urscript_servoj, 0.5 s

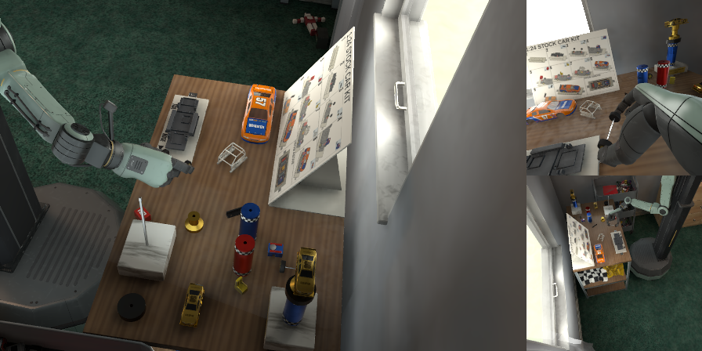R joints 35 -15 102 53 -63 -14, 478 -31 849, 24 67 -70, 94 -33 0, 49, tips 19 8 149, 19 99 150, 8 54 76, -14 51 68. Torso joints 734. Camera 760 -844 1850, -5 63 -77, 98 18 9
servoj([0.6150, -0.2564, 1.7886, 0.9228, -1.1067, -0.2459])
rq_move(146)
set_thumb([0.019, 0.008, 0.149])
set_index([0.019, 0.099, 0.150])
set_middle([0.008, 0.054, 0.076])
set_ring([-0.014, 0.051, 0.068])
set_torso([0.734])

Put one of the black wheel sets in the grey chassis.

servoj([0.4897, -0.2335, 1.7580, 1.0416, -1.2865, -0.3272])
rq_move(179)
set_thumb([0.020, 0.022, 0.148])
set_index([0.021, 0.085, 0.149])
